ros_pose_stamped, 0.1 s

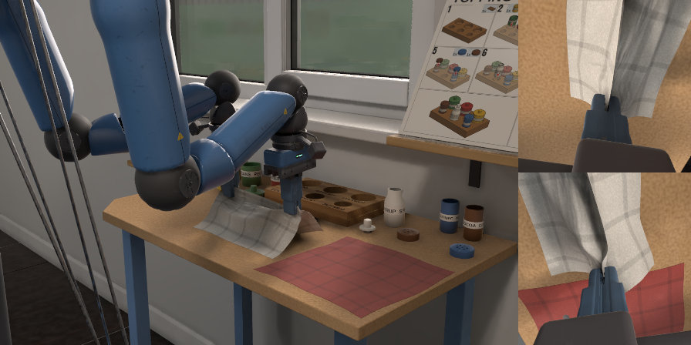R 454 -160 82, 7 0 -100, 100 1 7, 2. L 452 25 78, 7 0 -100, -100 -1 -7, 2. Base. Camera -367 -961 447, 65 71 -25, 73 -68 -1
right_pose: {position: {x: 0.4535, y: -0.1603, z: 0.0819}, orientation: {x: 0.704, y: 0.709, z: 0.025, w: 0.024}}
right_gripper: {position: 0.0022}
left_pose: {position: {x: 0.4524, y: 0.0251, z: 0.0776}, orientation: {x: -0.710, y: 0.704, z: -0.024, w: 0.025}}
left_gripper: {position: 0.0021}
base: {forward: 0.0000, left: 0.0000, turn_left: 0.000}

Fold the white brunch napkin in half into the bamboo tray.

right_pose: {position: {x: 0.4539, y: -0.1603, z: 0.1016}, orientation: {x: 0.702, y: 0.707, z: 0.056, w: 0.056}}
right_gripper: {position: 0.0032}
left_pose: {position: {x: 0.4521, y: 0.0249, z: 0.0989}, orientation: {x: -0.708, y: 0.702, z: -0.055, w: 0.055}}
left_gripper: {position: 0.0031}
base: {forward: 0.0000, left: -0.0001, turn_left: 0.000}
